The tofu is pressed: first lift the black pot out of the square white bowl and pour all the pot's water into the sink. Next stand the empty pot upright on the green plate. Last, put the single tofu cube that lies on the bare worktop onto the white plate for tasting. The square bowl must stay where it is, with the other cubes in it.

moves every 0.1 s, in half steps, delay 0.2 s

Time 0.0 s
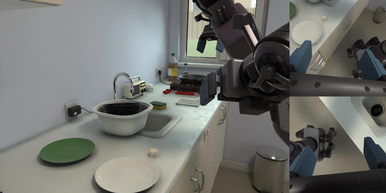C514 R569515503469590470444508583094e549464437 L541529359494551586600509502094e597551268

hold
R491502500500502500500e508496494
R479506502501506502493e515492486
R454512502501512502500e501506479
R428520504502518504493e471534481
R404528505503524505500e455552471
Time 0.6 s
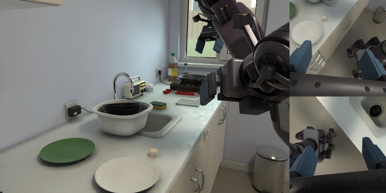C514 R566516503467590471447508584087e550464436 L541529359494551586600509502094e597551268

R391530504503528505494e471544468
R389528505501530506500e474542466
R391528504502530508494e472546465
R388532508504530507500e471554468
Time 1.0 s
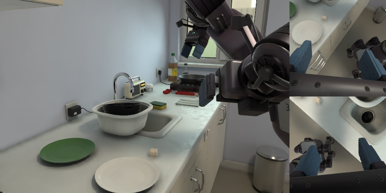C514 R546522503460589478462506592076e544472430 L540529359494551586600508502094e596552268

R383532506504530507500e471556468
R412522503503522505500e484536477
R462510503e505500488
R493500504502504504500e527468500
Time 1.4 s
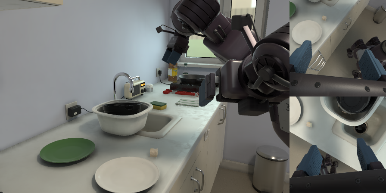C514 R523529504453588488481503598070e538482424 L540530359494551586600508502094e597551268

R501498502501502502494e531460500
R471508501501508502500e514486497
R428520502502518504489
R396530506503526505500e481534485
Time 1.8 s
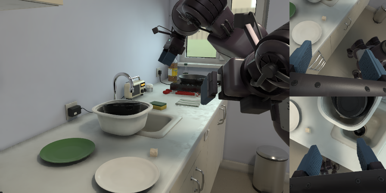C514 R520529505452587490484502599070e542479423 L541529359494551586600509502094e597551268

R388530508503528505492e497508495
R391526509504530507500e507490501
R390526507504530507495e498500501
R384532504504530507500e478530500
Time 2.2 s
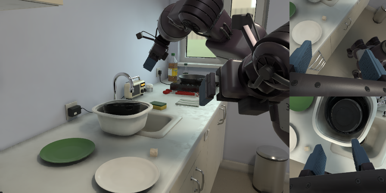C514 R500535506448586500502501600052e540482421 L541529359494551586600509502094e597551268

R384532504504530507495e465552497
R394526507502528508500e462558499
R403524507502526508500e463558502
R418524505503522505500e470548503
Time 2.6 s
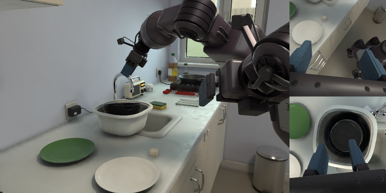C514 R477542506446583513523500597042e536487421 L540529359494551586600509502094e597551268

R443516501502514504500
R472506502502508504500
R491498504502504504497
R498500501
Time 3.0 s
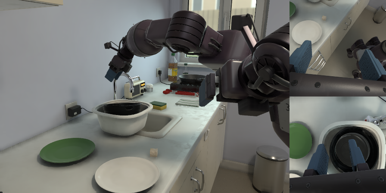C514 R462546507446581520536500593042e530497422 L540529359494551586600508502094e596551268

R500502500500500500497
R500500500499498498497
hold
R500500500500500500500
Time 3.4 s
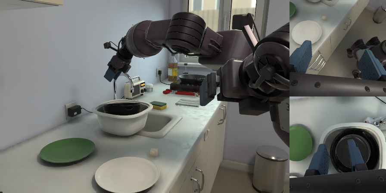C514 R462546507445581522537500593039e530498422 L541529359494551586600509502094e597551268

hold
hold
hold
hold
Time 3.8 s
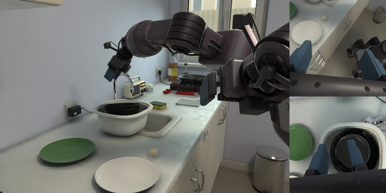C514 R461546507445581521537500593039e530498422 L541529359494551586600509502094e597551268

Re496516495
R500500500e488542488
Re481560485
Re480566487
R497500499e480566492
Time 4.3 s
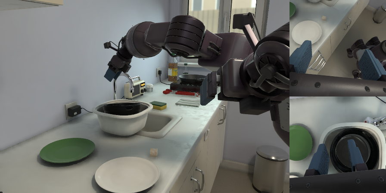C514 R462546507445581521537500593039e529501421 L541529359494551586600509502094e597551268

Re484566495
R500498500500500500497e484568499
R500508496e488556499
R502520490500498496500
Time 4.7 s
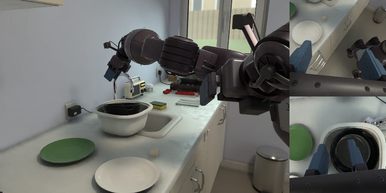C514 R462546507445581521537500593039e525515419 L541529359494551586600509502094e597551268

R503540479500498491500e498550487
R507560468501496484500e498590483
R509586460501494479500e502614481
R508596456501494479500e509614482
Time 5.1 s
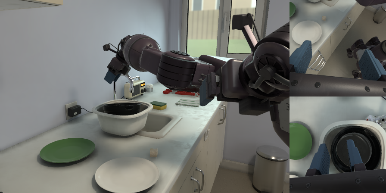C514 R462550505448583521536499593036e523525418 L541529359494551586600509502094e597551268

R507590463501496484500e514588484
R506580477501498488500
R502568490499498494500
R499564498
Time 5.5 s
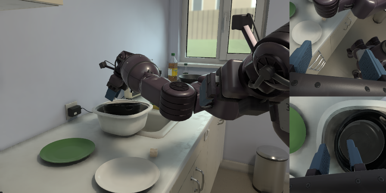C514 R464568497459589520532493595036e525547414 L541529359494551586600509502094e597551268

R496552502
R498538501
R500524500
hold
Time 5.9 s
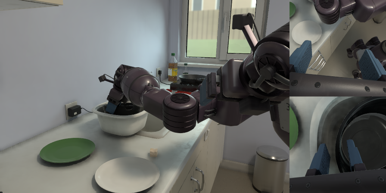C514 R464581496461590520531493595036e526555413 L541529359494551586600509502094e597551268

hold
R500498500500500500464
hold
hold
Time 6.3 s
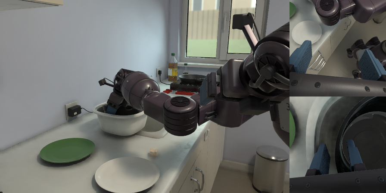C514 R464584496461590520531493595036e527556413 L541529359494551586600509502094e597551268

hold
hold
hold
hold
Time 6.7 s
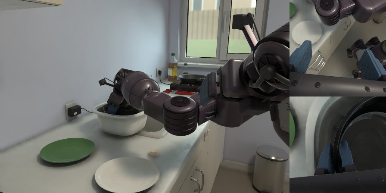C514 R464584497461590520531493595012e527556414 L541529359494551586600509502094e597551268

R500496500503500501500
R500494500504500500500
R501488497511500499500
R502480495518500500500
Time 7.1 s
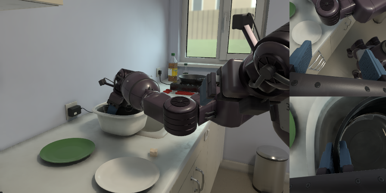C514 R464584496461590520531493595011e527556413 L541529359494551586600509502094e597551268

R504472494522500500500
R505462493525500501500e518532487
R505452493521500501500e513530491
R505444493515500499500e505514497
